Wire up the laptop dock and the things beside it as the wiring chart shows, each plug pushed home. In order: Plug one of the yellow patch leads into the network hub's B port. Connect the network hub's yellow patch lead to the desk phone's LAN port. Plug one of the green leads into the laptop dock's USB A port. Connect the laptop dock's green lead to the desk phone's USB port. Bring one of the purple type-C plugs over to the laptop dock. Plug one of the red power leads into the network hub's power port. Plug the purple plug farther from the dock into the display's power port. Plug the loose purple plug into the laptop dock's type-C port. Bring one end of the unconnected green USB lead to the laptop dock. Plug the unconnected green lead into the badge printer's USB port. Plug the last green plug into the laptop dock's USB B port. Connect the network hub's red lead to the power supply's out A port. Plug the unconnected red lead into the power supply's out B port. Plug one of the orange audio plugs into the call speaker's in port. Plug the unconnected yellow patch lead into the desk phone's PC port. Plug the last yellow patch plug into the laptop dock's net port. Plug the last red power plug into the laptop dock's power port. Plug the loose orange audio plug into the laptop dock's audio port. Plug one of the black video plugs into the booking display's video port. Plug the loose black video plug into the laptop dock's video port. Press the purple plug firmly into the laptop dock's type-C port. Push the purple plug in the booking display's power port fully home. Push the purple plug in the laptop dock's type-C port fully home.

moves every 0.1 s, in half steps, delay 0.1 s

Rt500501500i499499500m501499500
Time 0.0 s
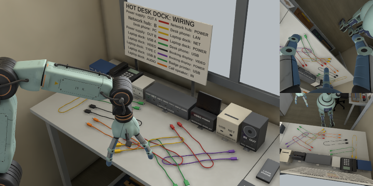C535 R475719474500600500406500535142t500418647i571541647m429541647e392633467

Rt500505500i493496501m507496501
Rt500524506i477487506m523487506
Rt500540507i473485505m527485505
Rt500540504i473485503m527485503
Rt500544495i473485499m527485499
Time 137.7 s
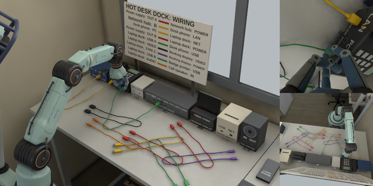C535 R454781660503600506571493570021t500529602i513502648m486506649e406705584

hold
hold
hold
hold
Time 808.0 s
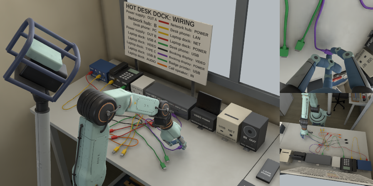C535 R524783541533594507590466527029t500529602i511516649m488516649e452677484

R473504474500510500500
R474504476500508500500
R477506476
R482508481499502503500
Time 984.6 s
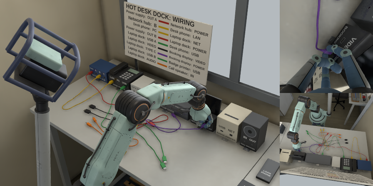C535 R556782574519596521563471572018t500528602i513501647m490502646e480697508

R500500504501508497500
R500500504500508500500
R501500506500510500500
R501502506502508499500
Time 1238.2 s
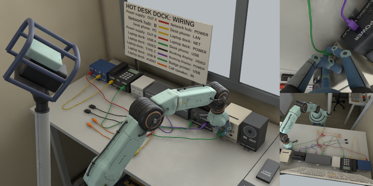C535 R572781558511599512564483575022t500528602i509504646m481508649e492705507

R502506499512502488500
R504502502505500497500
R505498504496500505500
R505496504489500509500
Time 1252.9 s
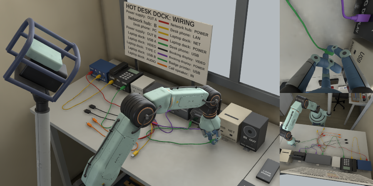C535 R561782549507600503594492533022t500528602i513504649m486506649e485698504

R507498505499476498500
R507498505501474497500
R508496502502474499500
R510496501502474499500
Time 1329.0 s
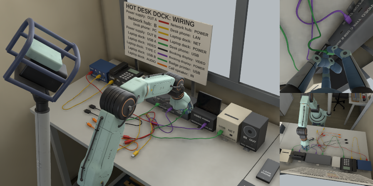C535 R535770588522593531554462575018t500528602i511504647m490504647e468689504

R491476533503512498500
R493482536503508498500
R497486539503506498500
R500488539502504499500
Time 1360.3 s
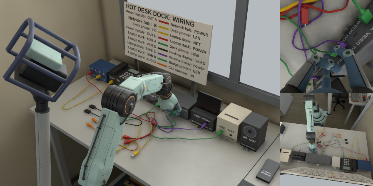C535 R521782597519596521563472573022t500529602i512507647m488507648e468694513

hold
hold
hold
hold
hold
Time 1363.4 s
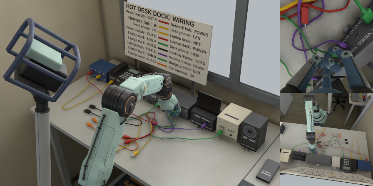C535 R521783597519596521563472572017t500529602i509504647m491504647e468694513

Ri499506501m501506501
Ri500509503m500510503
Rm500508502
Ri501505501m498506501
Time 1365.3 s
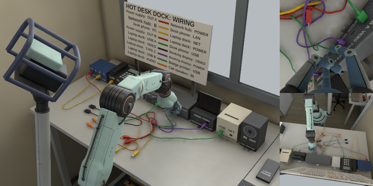C535 R520777595519596521563472572028t500528602i516509646m484510646e466692511

R474470471
R474474467500502500500
R475476466498506501500
R479478468499512503500
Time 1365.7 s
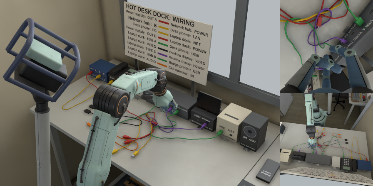C535 R514770588519596521564472572028t500529602i516509646m484510646e462686504

R483480471499516503500
R488482475498520504500
R492484479498522504500
R498490480498526504500
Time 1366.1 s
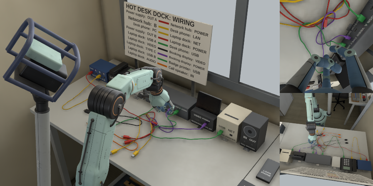C535 R511766582520596517573473563028t500528602i516509646m484510646e459683498

R502492483498530504500
R506494487498530504500
R508496491499530505500
R511496491499532505500
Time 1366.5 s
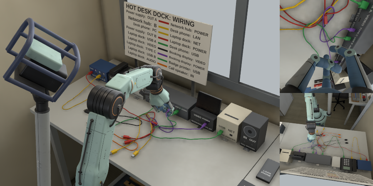C535 R512764579520597512586477545028t500529602i516509646m484510646e458682498

R514498492498532504500
R516500495498528504500
R516500495498526504500
R516500495498524504500
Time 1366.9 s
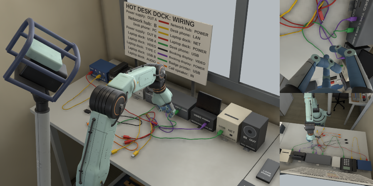C535 R514764577519598506595480525028t500529602i516509646m484510646e460684500

R515502498499522503500
R515502498499518503500
R512500497498514501500
R508500498500510500500
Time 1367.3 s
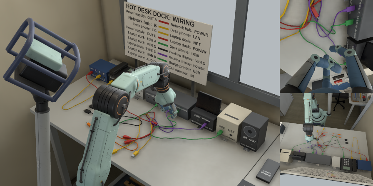C535 R518764576517598502598483510028t500528602i516509646m484510646e462686502

hold
R500500500500500500500
hold
hold
B500503500
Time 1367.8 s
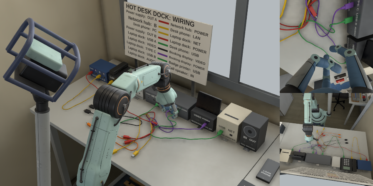C535 R518764576517598501598483507028t500529602i516509646m484510646e463686503

B500509500
B499516500
B499522500
B499527500
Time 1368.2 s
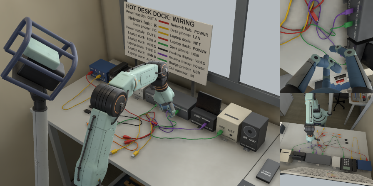C535 R515764579517599501598483507028t500528602i516509646m484510646e460686505

B499531500
B499533499
B499534499
B499534500
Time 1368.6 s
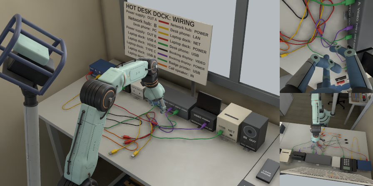C535 R504764588517598501598483507028t500529602i516509646m484510646e449686513

B499532500
B499529500
B500525500
B500520500
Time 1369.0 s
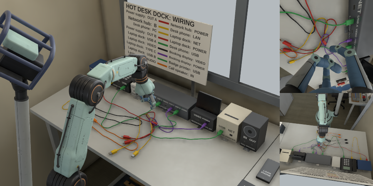C535 R493764596517598501598483507028t500529602i516509646m484510646e438686522

B500514500
B499508500
hold
hold
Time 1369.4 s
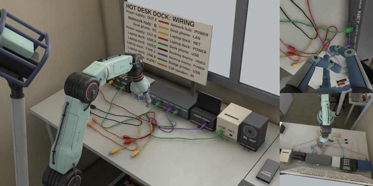C535 R489764600517598501598483507028t500528602i516509646m484510646e433686527

hold
hold
hold
hold
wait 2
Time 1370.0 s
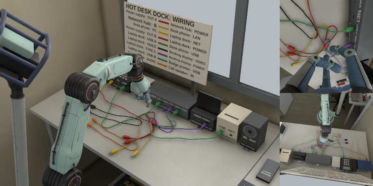C535 R489764600517598501598483507028t500529602i516509646m484510646e433686527

hold
hold
hold
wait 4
R503504498500506500500
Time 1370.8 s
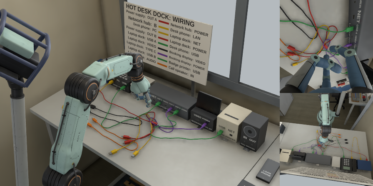C535 R489764600517598501598483507028t500529602i516509646m484510646e433686527

R507508496500512500500
R509512495501516502500
R509514495501518502500
R509514495500520500500
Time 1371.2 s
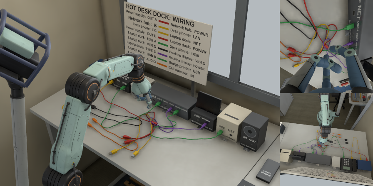C535 R490766599517599500599483499028t500529602i516509646m484510646e434687527

R510516494500522500500
R512516493501522502500
R512516493499524503500
R512516493499524503500
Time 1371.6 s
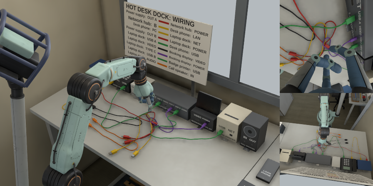C535 R492769597516599498597484483028t500528602i516509646m484510646e435688529

R512516493501522502500
R512516493500522500500
R510516494500522500500
R510516494501522502500
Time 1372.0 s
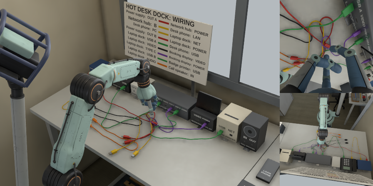C535 R495773596514599495593485466028t500529602i516509646m484510646e438690530

R510514494501520502500
R509512495500516500500
R507510496500512500500
R505504497500508500500
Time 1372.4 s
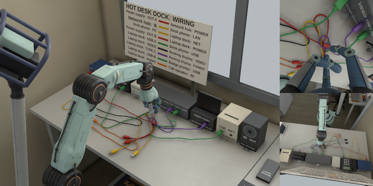C535 R497776594512599493587486453028t500528602i516509646m484510646e439691532

hold
R500500500
hold
hold
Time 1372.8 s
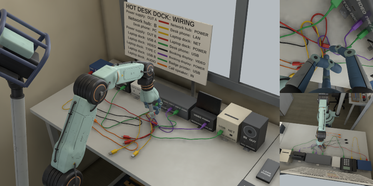C535 R498776594512599493585486449028t500529602i516509646m484510646e440691532

hold
hold
R492504502
R484508505500502500500
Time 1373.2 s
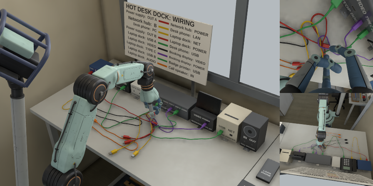C535 R497777594512599493585486450028t500529602i516509646m484510646e440691532

R479510508
R477510509500502500500
R475512508500504500500
R473512509
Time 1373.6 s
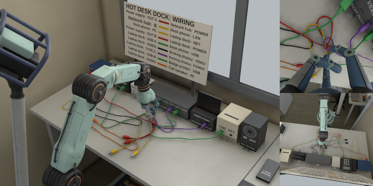C535 R493779596512599493584486448028t500528602i516509646m484510646e438691532

R474512511500502500500
R476512510500504500500
R479512508
R482508506
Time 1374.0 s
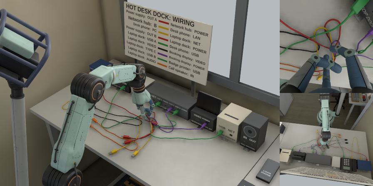C535 R487782598512599492583486446028t500529602i516509646m484510646e437691533

R489504502
R496502500
hold
hold
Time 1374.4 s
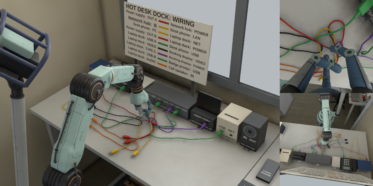C535 R485782598512599492583486446028t500528602i516509646m484510646e436691533

hold
Ri497499500m503498500
hold
hold
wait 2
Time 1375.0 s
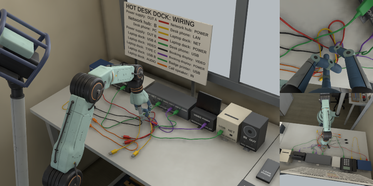C535 R485782598512599492583486446024t500529602i514508646m486508646e436691533

hold
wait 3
R502504499500502500500
R502510499
R502514499
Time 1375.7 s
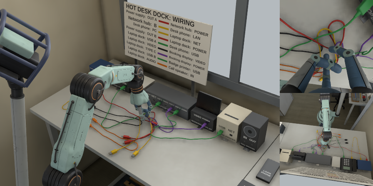C535 R485783598512599492582486445024t500529602i513508646m486508646e436691533

R503514498
R503512498501500502500
R502510499
hold
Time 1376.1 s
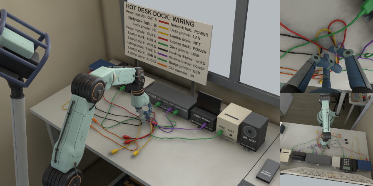C535 R486786598511599492582486445024t500529602i513508646m486508646e437691534

R499502498
hold
hold
R501502502
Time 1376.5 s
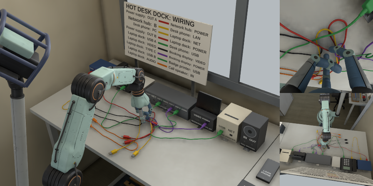C535 R486787598511599492582487445024t500529602i513508646m486508646e437691534

R501506502
R500510500501500497500
R500510500
R500510500500500500500
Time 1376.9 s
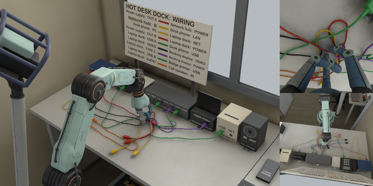C535 R486788598512599493582486445024t500529602i513508646m486508646e437692534

R500510500
R500510500
R500500500
Ri500499501m500500502
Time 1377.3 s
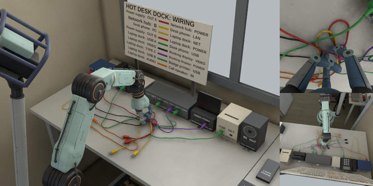C535 R486789598512599493582486445023t500528602i513508646m487508646e437692535

hold
Rm500500501
hold
Ri500501500m499501500
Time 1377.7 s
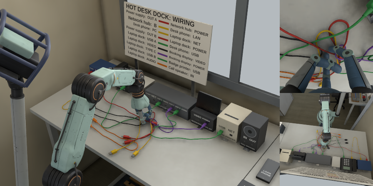C535 R486789598512599493582486445023t500529602i513507647m487507647e437692535

Rm499501499
R500500500m498501499
R500498500
Rm499500500
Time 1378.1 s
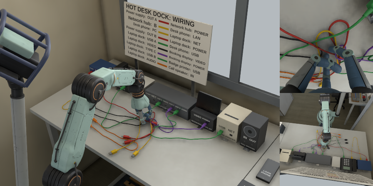C535 R486789598512599493582486445024t500528602i513508647m486508646e437692535

Rm501500500
hold
hold
Ri492495498m509495499
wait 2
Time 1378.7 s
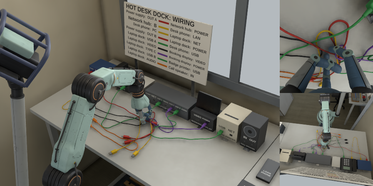C535 R486789598512599493582486445021t500529602i512507647m488507646e437692534

hold
Rm503499499
hold
hold
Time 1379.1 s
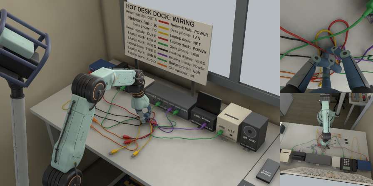C535 R486789598512599493582486445015t500528602i509504647m492504646e437692534

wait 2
R499496498
R501492497
R500488496
R498488497
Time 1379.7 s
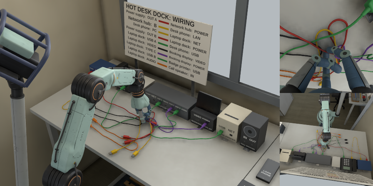C535 R486788597512599493582486445015t500529602i509504647m492504646e437692534

R497486499498498501500
R497486502
R495488503
R493490504
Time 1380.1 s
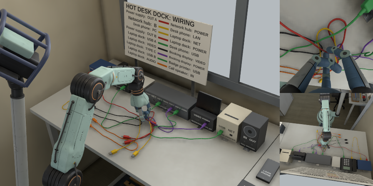C535 R485785597512599492583486446015t500528602i509504647m492504646e437691533

R492490507
R493492508
R493492508
R494494506
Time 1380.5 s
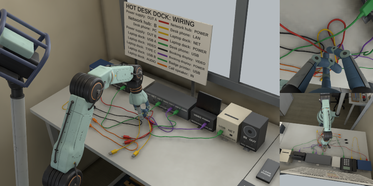C535 R484783599512599492583486446015t500529602i509504647m492504646e436691533

hold
R498500501
hold
hold
hold
